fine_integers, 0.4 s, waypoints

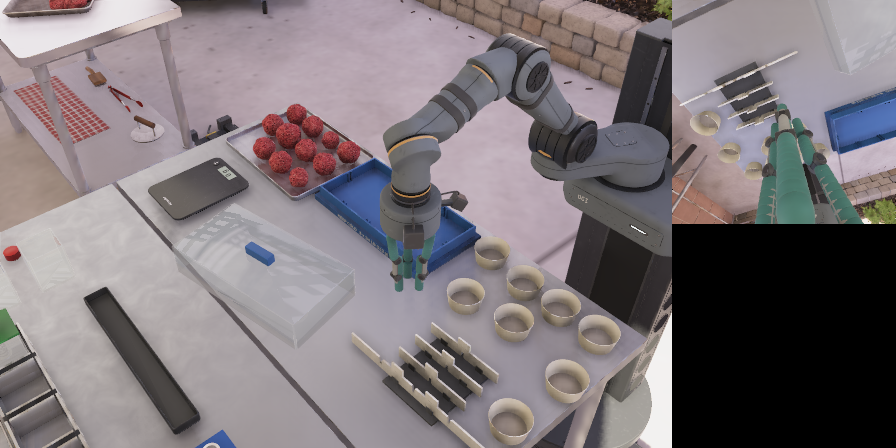R 609 -75 193, -1 0 -100, 37 -93 0, 26. Base. Camera 1218 541 1092, -44 -60 -66, -78 62 -5
60942,-7482,19281,-30834,-5916,200,2575,0,0,0

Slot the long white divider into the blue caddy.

68400,-783,11305,-30282,-8289,-5,2575,2,1,0
